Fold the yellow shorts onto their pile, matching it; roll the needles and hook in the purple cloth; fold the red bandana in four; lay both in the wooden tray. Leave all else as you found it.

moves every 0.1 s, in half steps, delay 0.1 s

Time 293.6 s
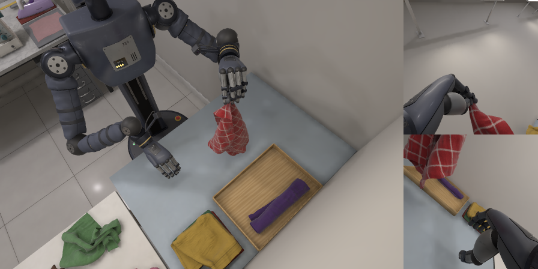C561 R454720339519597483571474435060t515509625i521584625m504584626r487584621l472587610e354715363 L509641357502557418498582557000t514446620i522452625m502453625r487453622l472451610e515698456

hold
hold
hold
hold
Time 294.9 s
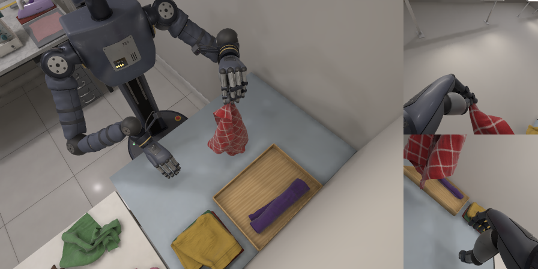C561 R454720339519597483571474435060t515509625i521584625m504584626r487584621l472587610e354715363 L509641357502557418498582557000t514446620i522452625m502453625r487453622l472451610e515698456

R502498499502500496500 L497496500
R500498497504502492500 L495492496
R502496496506502488500 L492490493
R505496496510504483500 L490486490
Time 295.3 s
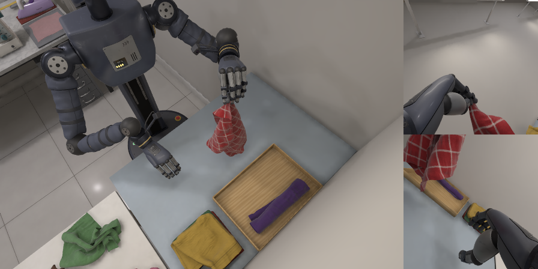C561 R454720339522596484570473434060t515509625i521584625m504584626r487584621l472587610e353716364 L509640357502557418498582557000t514446620i522452625m502453625r487453622l472451610e515697456

R504494495512504479500 L487482490
R505492494514504475500 L486480488
R507492492514506472500 L484476485
R508494494516506471500 L483474483
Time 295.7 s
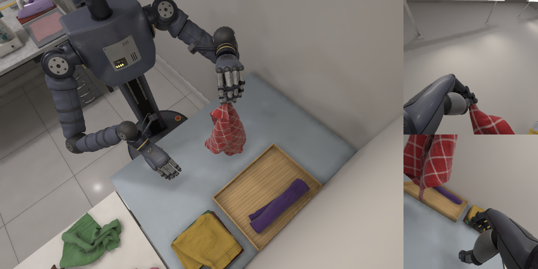C561 R456719338536593492564469430060t515509625i521584625m504584626r487584621l472587610e351718367 L506636354502557418498582557000t514446620i522452625m502453625r487453622l472451610e516695451

R508494494516506468500 L483474483
R508494491516506468500 L483474483
R510492493516506468500 L483474483
R510494493516506468500 L483474483
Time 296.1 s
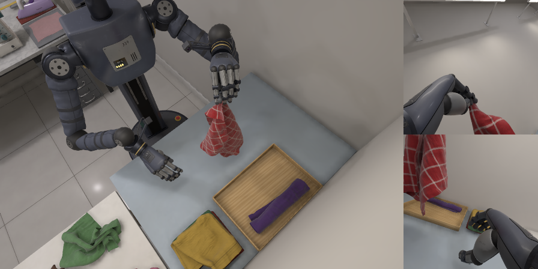C561 R458717337555583500553465423060t515509625i521584625m504584626r487584621l472587610e348721372 L503631351502557418498582557000t514446620i522452625m502453625r487453622l472451610e515691445

R510494493518506467500 L484472485
R511494494519506469500 L484474485
R510494493517506470500 L483474483
R508496494516506468500 L483474483
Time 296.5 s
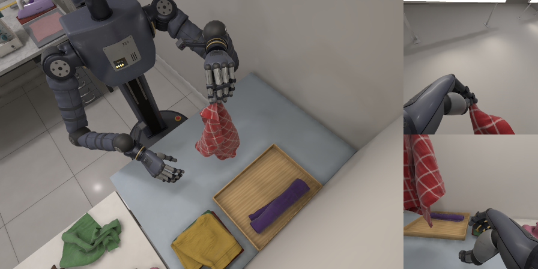C561 R461715336573567508541465416060t515509625i521584625m504584626r487584621l472587610e347725379 L499625347502558418498582558000t514446620i522452625m502453625r487453622l472451610e514686438

R508496494516506468500 L481474484
R511496494516506468500 L483474483
R511494494516506468500 L483472483
R511494494517506470500 L483474483
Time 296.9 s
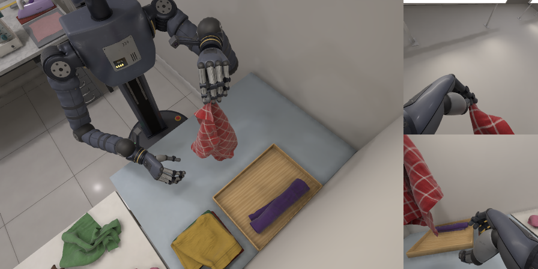C561 R464713334587547512530467410060t515509625i521584625m504584626r487584621l472587610e348728386 L495620343502558418498582557000t514446620i522452625m502453625r487453622l472451610e513681432

R511496494517506470500 L484474485
R512496496516506468500 L482474486
R511496494516506468500 L483474483
R511496494517506470500 L483474483
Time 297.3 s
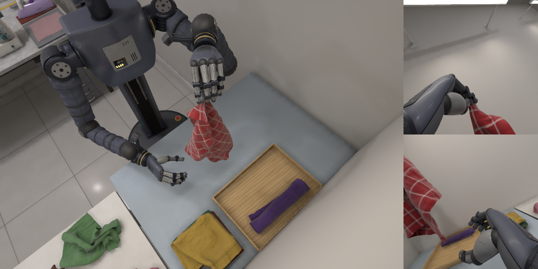C561 R467711333596524513519474405060t515509625i521584625m504584626r487584621l472587610e352731392 L492614340502558418498582558000t514446620i522452625m502453625r487453622l472451610e511676427

R512496496517506470500 L483474483
R515496497516506468500 L481474484
R515496497516506468500 L484472485
R514494495517506470500 L484474485
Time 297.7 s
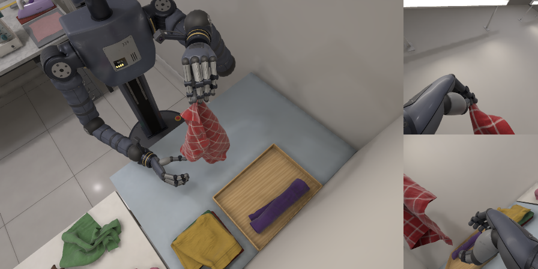C561 R469709332600500510510483402060t515509625i521584625m504584626r487584621l472587610e356732396 L488608336502557418498582557000t514446620i522452625m502453625r487453622l472451610e509670422

R512496496516506471500 L484476485
R512496496514504475500 L485478486
R510496497513504478500 L486480488e497476492
R509496498511504482500 L490484490e506478501
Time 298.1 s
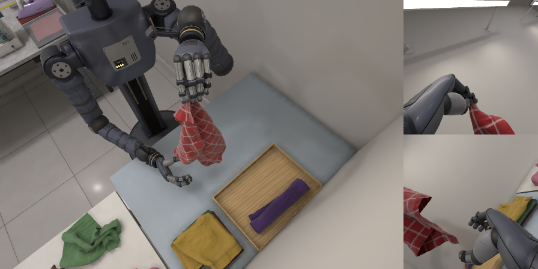C561 R472708331597478505503493400060t515509625i521584625m504584626r487584621l472587610e361732398 L485603332502558418498582558000t514446620i522452625m502453625r487453622l472451610e506665418

R507498500507504485500 L494488495e508482504
R504498499504502489500 L496492498e504488502
R503498500 L498494497e504490502
R500500500502500499500 L498498497e499498498
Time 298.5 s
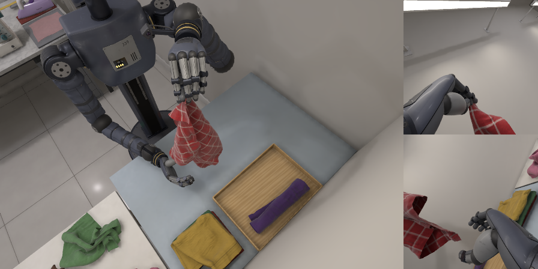C561 R474706330594466500500499400060t515509625i521584625m504584626r487584621l472587610e364732399 L483601331503557418498582557000t514446620i522452625m502453625r487453622l472451610e507661419

Le499500498
hold
hold
hold
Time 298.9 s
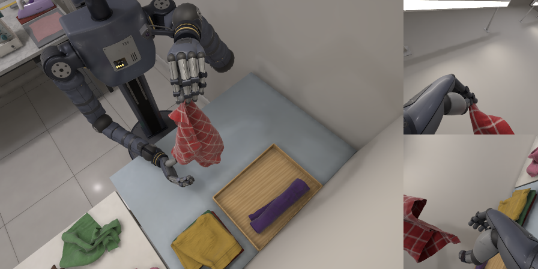C561 R474707330594466500500500400060t515509625i521584625m504584626r487584621l472587610e364732399 L483600330502557418498582557000t514446620i522452625m502453625r487453622l472451610e507660419

hold
hold
hold
hold
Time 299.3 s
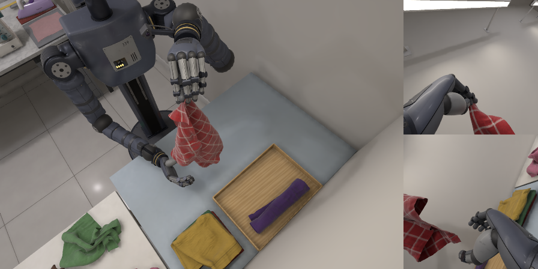C561 R474706330594466500500500400060t515509625i521584625m504584626r487584621l472587610e364732399 L483600330502557418498582557000t514446620i522452625m502453625r487453622l472451610e507660419

hold
hold
hold
hold
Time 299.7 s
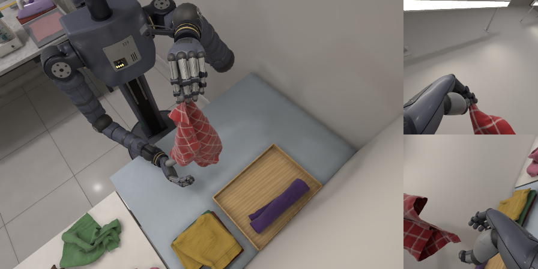C561 R474706330594466500500500400060t515509625i521584625m504584626r487584621l472587610e364732399 L483600330502557418498582557000t514446620i522452625m502453625r487453622l472451610e507660419

hold
hold
hold
hold
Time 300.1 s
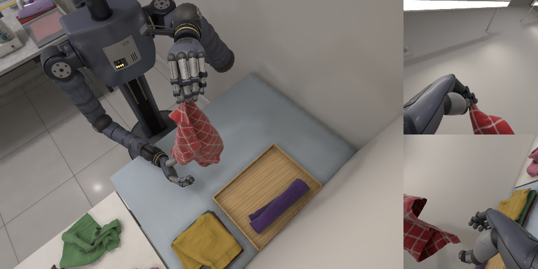C561 R474706330594466500500500400060t515509625i521584625m504584626r487584621l472587610e364732399 L483600330502557418498582557000t514446620i522452625m502453625r487453622l472451610e507660419

hold
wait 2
R507496500500498500500t500503500i500497500m500496500r500497500l501498500
R517492500t500510500i500495500m500494500r500495500l501490500
R524488499500496500500r500495500
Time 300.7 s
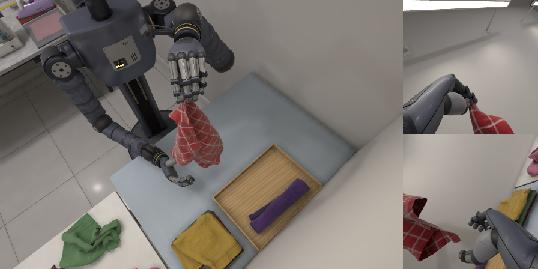C561 R474706330594466501501500400059t515509625i521583625m504583626r487584621l472586610e365732399 L483600330502557418498582557000t514446620i522452625m502453625r487453622l472451610e507660419

R532484499500494500500t500504500i500495500m500494500r500495500l500498499
R533482498500494500500t500503500i500495500r500495500l500499499
R533482498500494500500t500503499i500498499m500498499l500499500
R533482498500494500500t501511498i500495499m500497499
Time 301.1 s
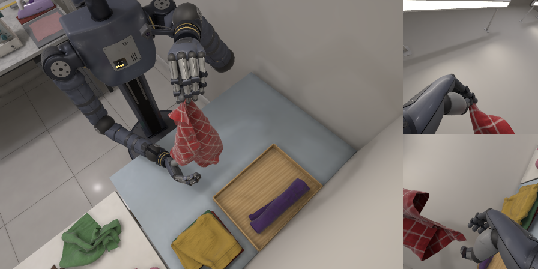C561 R480703330594466504504500400044t515517625i521577626m504576626r487577621l473579609e369731395 L483600330502557418498582557000t514446620i522452625m502453625r487453622l472451610e507660419

R533482498500494500500t500502500i500498500m500498500
R526486498t500506499i500495500m500497500
R519490499500498500500t499495501i500501501m500501500
hold
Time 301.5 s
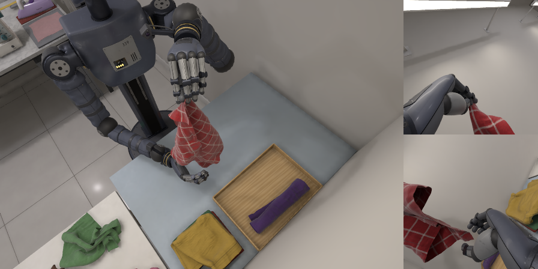C561 R487699330594466508508500400035t515523624i521573625m504573625r487575621l473577609e374729391 L483600330502557418498582557000t514446620i522452625m502453625r487453622l472451610e507660419

R503496500
hold
hold
Rt500505500i500495500m500496500r500496500l500497500
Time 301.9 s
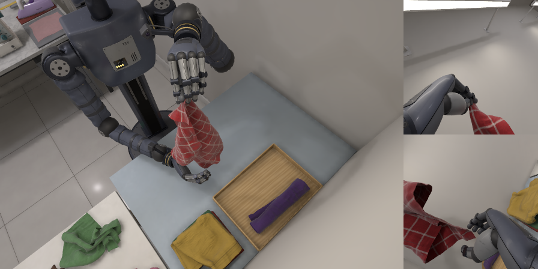C561 R488699330594466508509500400040t515520625i521574626m504575625r487575621l473577609e375728391 L483600330502557418498582557000t514446620i522452625m502453625r487453622l472451610e507660419

Rt500506500i500494500m500495500r500495500l500496500
Ri500493500r500495500
Rt500505500i500493500m500495500r500495500l500496500
Rt500504500i500493500m500495500r500495500l500496500
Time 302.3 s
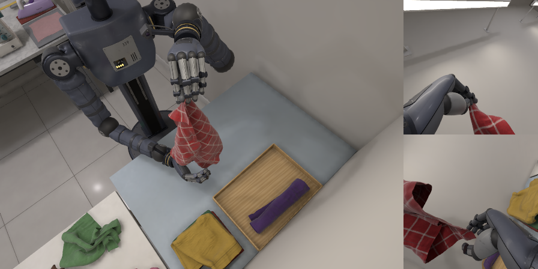C561 R488699330594466508509500400029t515525625i521568626m504570625r487570621l473573609e375728391 L483600330502557418498582557000t514446620i522452625m502453625r487453622l472451610e507660419

Rt500505500i500493500m500495500r500495500l500496500
Rt500505500i500493500m500495500r500495500l500495500
Rt500505500i500493500m500495500r500495500l500495500
Rt500505500i500493499m500495500r500495500l500495500
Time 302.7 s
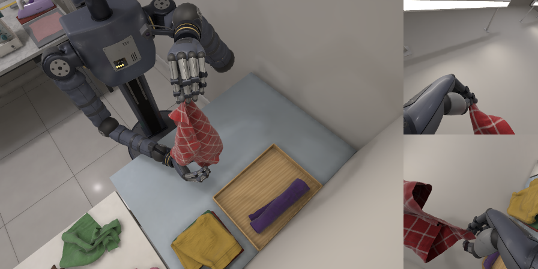C561 R488699330594466508509500400015t515531625i521559626m504564625r487564621l473567610e375728391 L483600330502557418498582557000t514446620i522452625m502453625r487453622l472451610e507660419

Rt500505500i500493499m500495500r500495500l500494500
Rt500505500i500494500m500495500r500495500l500494500
Rt500505500i500495500m500495500r500495500l500494500
Rt500505500i500495499m500495500r500495500l500494500
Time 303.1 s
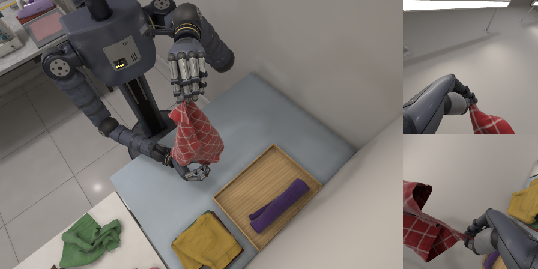C561 R488699330594466508509500400003t515537625i521552626m504557625r487558621l472560610e375728391 L483600330502557418498582557000t514446620i522452625m502453625r487453622l472451610e507660419

Rt500506500m500495500r500495500l500494500
Rt500508500m500495500r500495500l500494500
Rt500508499m500495500r500495500l500494500
Rm500495500r500495500
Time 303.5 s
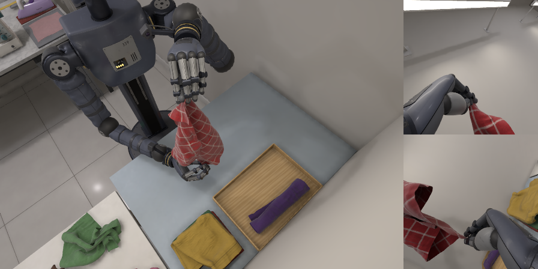C561 R488699330594466508509500400000t514539626i522551626m504551626r487552622l472553610e375728391 L483600330502557418498582557000t514446620i522452625m502453625r487453622l472451610e507660419

Rt502514496i498492497m500496499l501497499
Rt503528489i497484493m501493496
Rt506541481i497478490m501490494
Rt506542478i495477488m501489493
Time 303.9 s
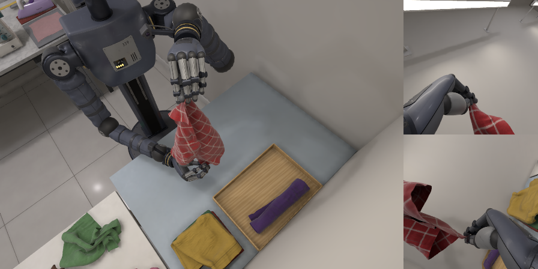C561 R488699330594466508509500400000t514542625i525548625m504550626r487548622l473549609e375728391 L483600330502557418498582557000t514446620i522452625m502453625r487453622l472451610e507660419

Ri493481490
Rt507540479i496480490m503488494
Ri496479489
hold
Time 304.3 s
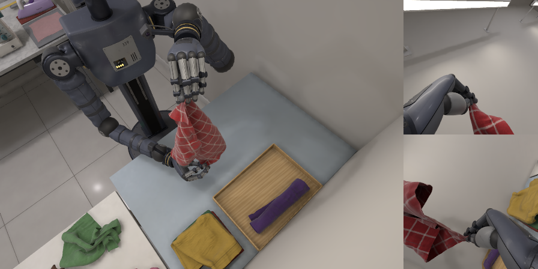C561 R488699330594466508509500400000t513545625i522549625m503550626r487547622l473549609e375728391 L483600330502557418498582557000t514446620i522452625m502453625r487453622l472451610e507660419

hold
hold
hold
hold
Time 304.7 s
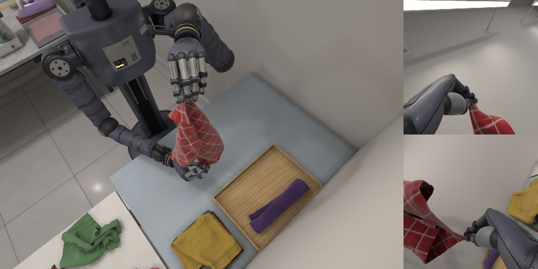C561 R488699330594466508509500400000t513546625i522550626m504550626r487547622l473549609e375728391 L483600330502557418498582557000t514446620i522452625m502453625r487453622l472451610e507660419

hold
hold
hold
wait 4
R497498500498500501500 L505500504
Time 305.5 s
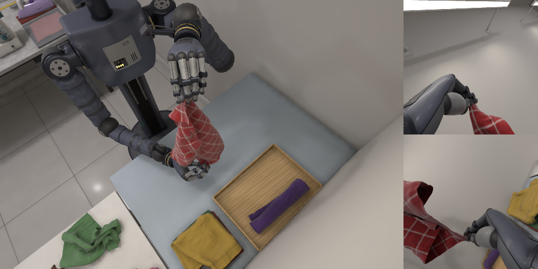C561 R488699330594466508509500400000t513546625i522550626m504550626r487547622l473549609e375728391 L483600330502557418498582557000t514446620i522452625m502453625r487453622l472451610e507660419

R496496498498500504500 L512502506
R492492496495502506500 L524504512
R488488494492504509500 L534508519
R484486492488504514500 L549512526
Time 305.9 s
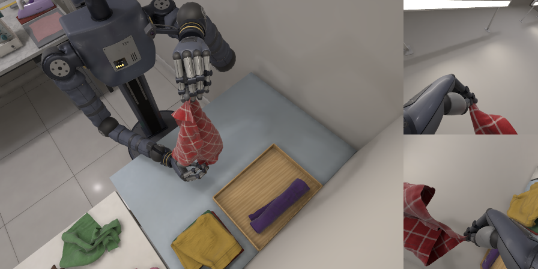C561 R487698329595469508508497400000t513546625i522550626m504550626r487547622l473549609e375728392 L486601332503557418498582557000t514446620i522452625m502453625r487453622l472451610e509661420

R478478491486506518500 L560516530
R476474491484508522500 L569520536
R474470492482508523500e500502510 L574528540
R474466489479508525500e493500498 L577532540
